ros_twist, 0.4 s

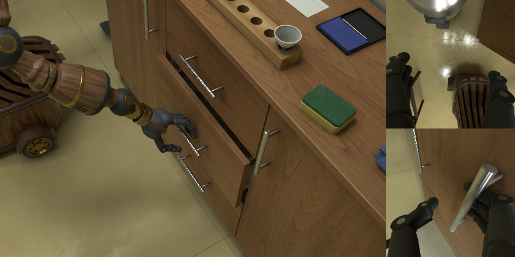R 358 -667 60, 61 -39 -69, 79 22 57, 45, tips 0 -30 145, 23 30 147, 0 32 147, -23 30 147. L 459 237 231, 0 0 -100, 0 -100 0, 126, tips 0 76 145, 23 -74 147, 0 -74 147, -23 -74 147. Camera -82 -1356 1186, 34 50 -79, 85 -52 4

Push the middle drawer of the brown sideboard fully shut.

right_twist: {linear: {x: 0.067, y: 0.001, z: -0.001}, angular: {x: 0.03, y: 0.01, z: -0.01}}
right_gripper: {position: 0.044}
right_thumb: {thumb_x: 0.000, thumb_y: 0.000, thumb_z: 0.000}
right_index: {index_x: 0.000, index_y: -0.003, index_z: -0.001}
right_middle: {middle_x: 0.000, middle_y: -0.005, middle_z: 0.000}
right_ring: {ring_x: 0.000, ring_y: 0.000, ring_z: 0.000}
left_twist: {linear: {x: 0.000, y: 0.000, z: 0.000}, angular: {x: 0.00, y: 0.00, z: 0.00}}
left_gripper: {position: 0.126}
left_thumb: {thumb_x: 0.000, thumb_y: 0.000, thumb_z: 0.000}
left_index: {index_x: 0.000, index_y: 0.000, index_z: 0.000}
left_middle: {middle_x: 0.000, middle_y: 0.000, middle_z: 0.000}
left_ring: {ring_x: 0.000, ring_y: 0.000, ring_z: 0.000}
